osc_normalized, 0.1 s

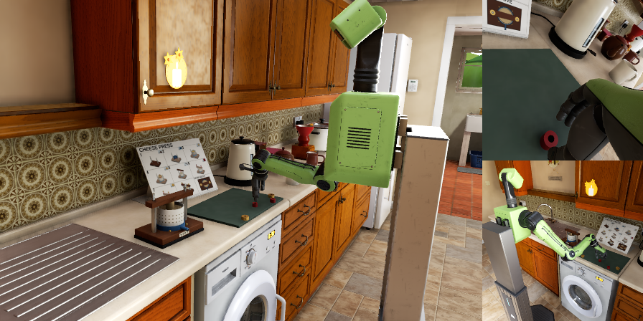R 510 -496 59, 0 0 -100, 34 -94 0, 40, tips 15 20 124, 23 74 125, 6 75 126, -10 40 66. Base. Camera -39 1105 605, 36 -91 -22, -93 -37 4

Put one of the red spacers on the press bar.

[0.003, 0.000, -0.044, -0.001, 0.000, 0.029, 0.17, 0.000, 0.000, 0.000, 0.000, 0.000, 0.000, 0.000, 0.000, 0.000, 0.000, 0.000, 0.000, 0.000, 0.000, 0.000]
